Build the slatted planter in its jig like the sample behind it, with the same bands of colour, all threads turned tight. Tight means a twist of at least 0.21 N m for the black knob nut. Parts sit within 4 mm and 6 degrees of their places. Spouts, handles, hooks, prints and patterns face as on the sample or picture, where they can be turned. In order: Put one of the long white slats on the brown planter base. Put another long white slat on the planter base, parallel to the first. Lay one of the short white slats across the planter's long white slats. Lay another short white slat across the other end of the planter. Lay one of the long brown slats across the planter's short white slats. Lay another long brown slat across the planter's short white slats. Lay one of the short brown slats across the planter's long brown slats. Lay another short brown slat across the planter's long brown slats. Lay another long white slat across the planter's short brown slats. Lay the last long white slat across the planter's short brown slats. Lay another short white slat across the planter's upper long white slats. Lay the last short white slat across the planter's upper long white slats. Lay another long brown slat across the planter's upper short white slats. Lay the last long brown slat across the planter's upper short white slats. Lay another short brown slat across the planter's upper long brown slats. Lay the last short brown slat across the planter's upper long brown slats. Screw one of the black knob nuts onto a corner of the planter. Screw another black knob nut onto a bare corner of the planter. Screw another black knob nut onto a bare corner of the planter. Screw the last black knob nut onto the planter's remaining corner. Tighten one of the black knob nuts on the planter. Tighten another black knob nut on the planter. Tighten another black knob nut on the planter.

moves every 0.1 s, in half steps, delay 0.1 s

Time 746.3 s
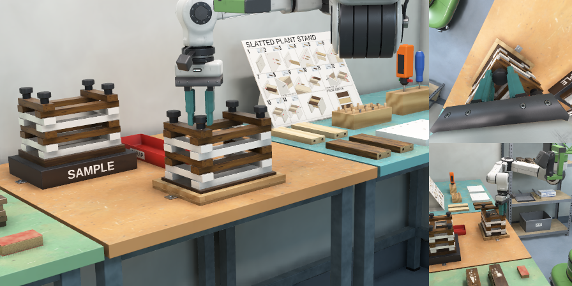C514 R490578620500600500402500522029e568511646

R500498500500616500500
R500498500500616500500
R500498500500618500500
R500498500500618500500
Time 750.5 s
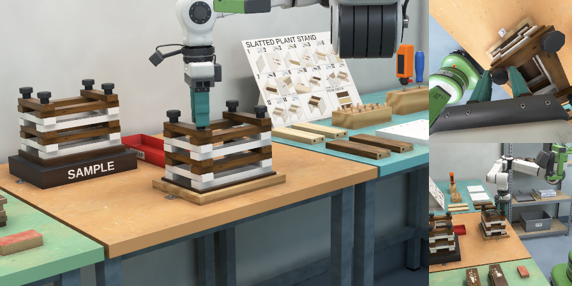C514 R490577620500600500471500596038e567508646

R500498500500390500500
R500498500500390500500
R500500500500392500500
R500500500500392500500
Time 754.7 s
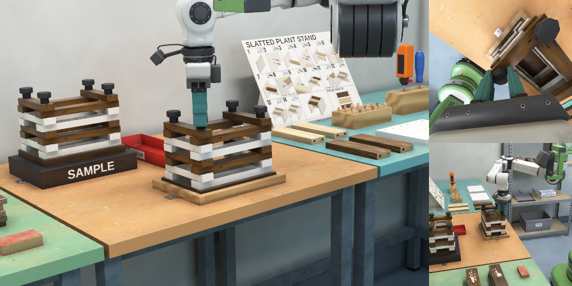C514 R490578620500600500511500599029e567507646

R500498500500618500500
R500498500499616502500
R500498500499616502500
R500498500500616500500
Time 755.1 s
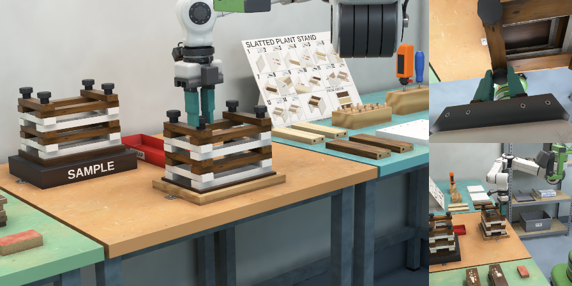C514 R490578620500600500581500558029e567504645

R500498500500618500500
R500498500500618500500
R500498500500618500500
R500498500500616500500
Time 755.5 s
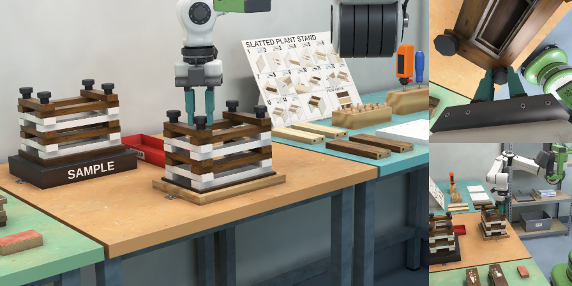C514 R490578620500600500598500479029e566500644

R500498500500616500500
R500498500500610500515
R500498500500572500500
hold
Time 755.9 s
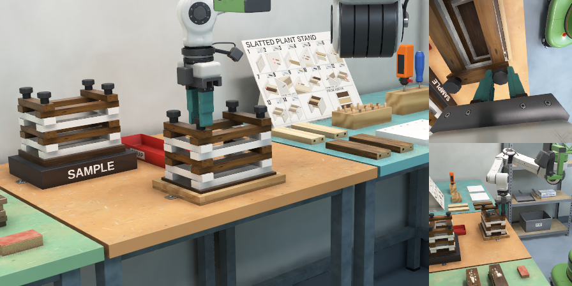C514 R490578620500600500552500414029e565495643

hold
hold
hold
hold
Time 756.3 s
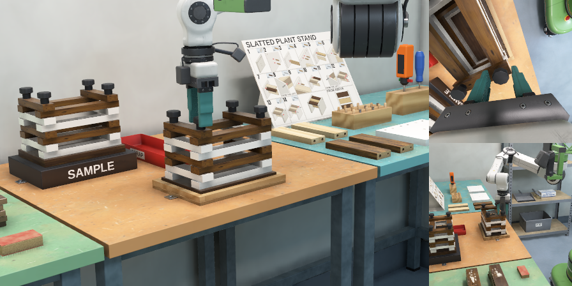C514 R490578620500600500541500409044e565494643

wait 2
R500502500500494500500
R500502500500456500500
R500502500500414500500
R501500498500392500500
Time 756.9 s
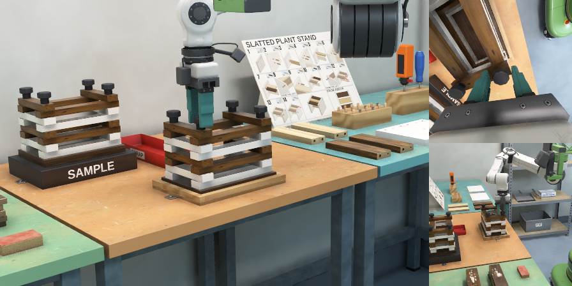C514 R490578620500600500551500414044e565495643

R501500498500388500500
R500498500502386501500
R500500500500386500500
R500498500500386500500
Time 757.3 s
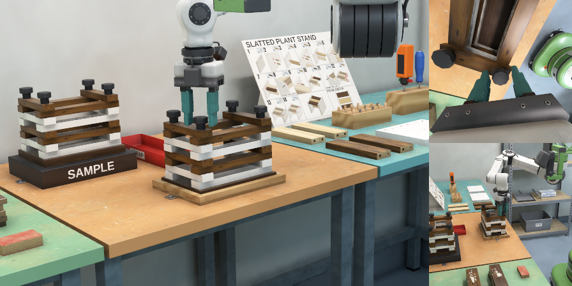C514 R490578620500600500597500476044e566499644

R500500500500386500500
R500500500500386500500
R500500500500386500500
R500498500500388500500
